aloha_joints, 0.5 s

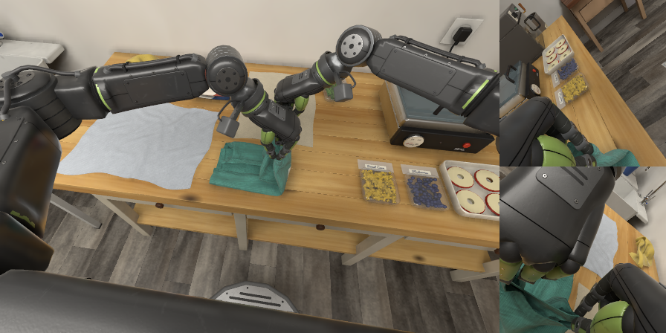R joints 86 26 -90 77 111 -57 -42, 540 -23 998, 0 0 -100, 8 100 0, 0, tips 14 42 124, 16 56 125, 6 45 63, -10 43 56, -22 42 51. L joints 80 32 -84 104 95 -58 -21, 428 -9 1000, -1 -1 -100, -2 100 -1, 0, tips 14 -37 125, 17 -51 125, 6 -45 63, -11 -43 56, -22 -42 51. Torso joints 473. Base. Head 8 56. Camera 107 10 1429, 54 8 -83, 14 -99 0
[1.397, 0.552, -1.457, 1.808, 1.654, -1.006, -0.369, 0.00, 0.014, -0.037, 0.125, 0.017, -0.051, 0.125, 0.006, -0.045, 0.063, -0.011, -0.043, 0.056, -0.022, -0.042, 0.051, 1.509, 0.462, -1.576, 1.347, 1.934, -1.002, -0.737, 0.00, 0.014, 0.042, 0.124, 0.016, 0.056, 0.125, 0.006, 0.045, 0.063, -0.010, 0.043, 0.056, -0.022, 0.042, 0.051, 0.473, 0.000, 0.000, 0.000, 0.141, 0.977]

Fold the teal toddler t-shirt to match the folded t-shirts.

[1.400, 0.611, -1.465, 1.830, 1.688, -0.988, -0.418, 0.00, 0.022, -0.081, 0.098, 0.026, -0.008, 0.095, 0.006, -0.044, 0.063, -0.011, -0.043, 0.055, -0.022, -0.041, 0.051, 1.515, 0.416, -1.581, 1.327, 1.914, -0.991, -0.708, 0.00, 0.022, 0.084, 0.098, 0.025, 0.017, 0.099, 0.006, 0.045, 0.063, -0.011, 0.043, 0.056, -0.021, 0.041, 0.051, 0.469, 0.000, 0.000, 0.000, 0.139, 0.976]
